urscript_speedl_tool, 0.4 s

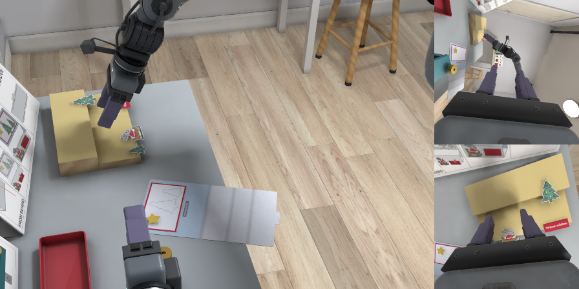R -226 827 1069, -44 90 -8, -16 1 99, 57. L -104 670 601, -22 0 98, 0 -100 0, 41. Camera 911, 1 65 76, 100 -2 0

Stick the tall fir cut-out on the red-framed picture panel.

speedl(in_tool([0.060, 0.203, 0.030, 0.09, 0.01, -0.20]), a=5) # right
rq_move(99) # right
speedl(in_tool([0.000, 0.000, 0.000, 0.00, 0.00, 0.00]), a=5) # left
rq_move(145) # left
